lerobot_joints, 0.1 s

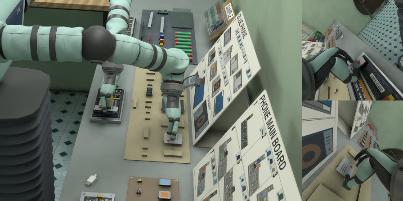R joints 103 25 -112 58 -122 110 -73, 591 -159 26, 0 0 -100, -2 -100 0, 34, tips 12 7 93, 13 71 93, 6 37 62. L joints 95 38 -94 109 94 -37 11, 388 -58 31, 0 0 -100, 0 100 0, 11, tips 14 -22 91, 15 -55 91, 5 -37 56. Torso joints 229. Base. Camera 530 -1356 853, -1 86 -52, 100 4 5
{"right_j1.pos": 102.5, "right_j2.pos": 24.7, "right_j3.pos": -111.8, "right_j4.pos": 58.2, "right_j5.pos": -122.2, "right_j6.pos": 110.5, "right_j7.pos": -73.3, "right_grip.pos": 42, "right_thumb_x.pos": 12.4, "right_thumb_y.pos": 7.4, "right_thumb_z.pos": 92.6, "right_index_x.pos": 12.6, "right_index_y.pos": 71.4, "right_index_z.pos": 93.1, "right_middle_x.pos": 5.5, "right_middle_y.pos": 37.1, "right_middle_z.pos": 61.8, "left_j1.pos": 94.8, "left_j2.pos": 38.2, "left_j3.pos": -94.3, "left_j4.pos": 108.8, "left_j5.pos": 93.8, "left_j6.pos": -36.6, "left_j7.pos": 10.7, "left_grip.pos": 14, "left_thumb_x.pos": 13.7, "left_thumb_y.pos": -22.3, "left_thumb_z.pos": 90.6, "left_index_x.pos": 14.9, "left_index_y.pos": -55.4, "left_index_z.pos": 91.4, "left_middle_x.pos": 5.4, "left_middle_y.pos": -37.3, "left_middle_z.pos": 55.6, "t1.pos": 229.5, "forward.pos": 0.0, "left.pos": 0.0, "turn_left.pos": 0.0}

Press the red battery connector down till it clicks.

{"right_j1.pos": 102.5, "right_j2.pos": 24.7, "right_j3.pos": -111.8, "right_j4.pos": 58.2, "right_j5.pos": -122.2, "right_j6.pos": 110.5, "right_j7.pos": -73.3, "right_grip.pos": 43, "right_thumb_x.pos": 12.6, "right_thumb_y.pos": 7.4, "right_thumb_z.pos": 92.1, "right_index_x.pos": 12.6, "right_index_y.pos": 71.5, "right_index_z.pos": 93.2, "right_middle_x.pos": 5.5, "right_middle_y.pos": 37.1, "right_middle_z.pos": 61.9, "left_j1.pos": 94.8, "left_j2.pos": 38.2, "left_j3.pos": -94.3, "left_j4.pos": 108.8, "left_j5.pos": 93.8, "left_j6.pos": -36.6, "left_j7.pos": 10.7, "left_grip.pos": 0, "left_thumb_x.pos": 13.6, "left_thumb_y.pos": -24.7, "left_thumb_z.pos": 89.4, "left_index_x.pos": 15.3, "left_index_y.pos": -50.8, "left_index_z.pos": 89.8, "left_middle_x.pos": 5.4, "left_middle_y.pos": -37.4, "left_middle_z.pos": 55.6, "t1.pos": 229.5, "forward.pos": 0.0, "left.pos": 0.0, "turn_left.pos": 0.0}
